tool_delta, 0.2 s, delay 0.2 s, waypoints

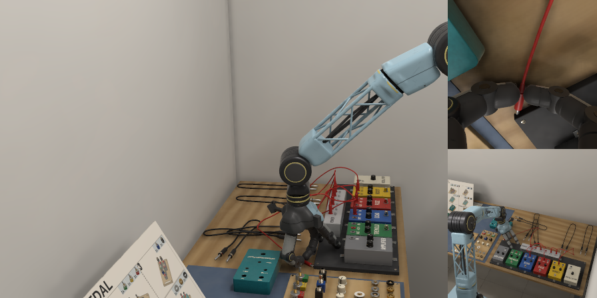R 178 713 1393, 7 99 8, 71 -11 69, 3, tips 0 -15 159, 30 114 166, 0 11 160, -30 113 167. Base. Camera 722, -1 27 96, 100 5 0

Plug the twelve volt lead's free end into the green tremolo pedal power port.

R500501492499499500497t500504497i500489507m500494497r500494504 B499500500
